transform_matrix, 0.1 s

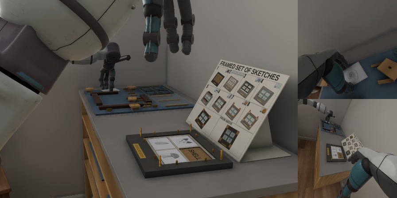R 438 -569 380, 0 0 -100, 71 71 0, 119, tips 21 -14 152, 30 130 154, 6 130 155. L 699 756 30, 0 0 -100, 16 -99 0, 59, tips 21 -18 153, 30 -98 155, 6 -98 154. Base. Camera 191 -1079 427, 38 89 -24, 92 -39 0
right matrix: -0.708 0.706 0.002 0.438 0.706 0.708 0.004 -0.569 0.002 0.004 -1.000 0.380; gripper: 0.119; thumb: 0.021 -0.014 0.152; index: 0.030 0.130 0.154; middle: 0.006 0.130 0.155
left matrix: 0.987 0.163 -0.002 0.699 0.163 -0.987 -0.003 0.756 -0.003 0.003 -1.000 0.030; gripper: 0.059; thumb: 0.021 -0.018 0.153; index: 0.030 -0.098 0.155; middle: 0.006 -0.098 0.154
base: 0.000 0.000 0.000

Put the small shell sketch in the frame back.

left matrix: 0.987 0.163 -0.001 0.699 0.163 -0.987 -0.003 0.756 -0.002 0.003 -1.000 0.029; middle: 0.006 -0.097 0.154
